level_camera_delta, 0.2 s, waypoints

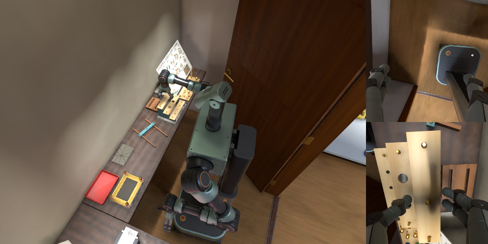R -120 1369 1211, -2 100 0, -92 -2 40, 54, tips 0 -36 145, 12 35 147, -12 35 146. L -60 1506 374, -2 100 -9, 23 9 97, 126, tips 0 75 145, 12 -74 147, -12 -74 147. Base. Camera 1513, 1 81 59, 100 -1 0

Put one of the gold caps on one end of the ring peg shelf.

R500489500500500500501t500500500i500500500m500500500 L500500500500500500500 B500500500
